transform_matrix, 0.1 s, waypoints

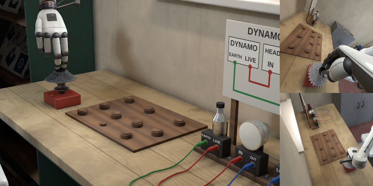R 466 298 157, -1 0 -100, -18 -98 0, 12, tips 22 49 177, 33 83 178, 9 83 178, -14 57 94, -31 55 85. Camera 16 -1311 581, 41 86 -31, 90 -44 -1
matrix: 0.984 -0.176 -0.007 0.466 -0.176 -0.984 0.000 0.298 -0.007 0.001 -1.000 0.157; gripper: 0.012; thumb: 0.022 0.049 0.177; index: 0.033 0.083 0.178; middle: 0.009 0.083 0.178; ring: -0.014 0.057 0.094; little: -0.031 0.055 0.085

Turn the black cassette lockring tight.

matrix: 0.955 0.295 -0.007 0.467 0.295 -0.956 -0.002 0.297 -0.008 0.000 -1.000 0.157; thumb: 0.022 0.049 0.176; middle: 0.009 0.082 0.179; little: -0.030 0.055 0.084
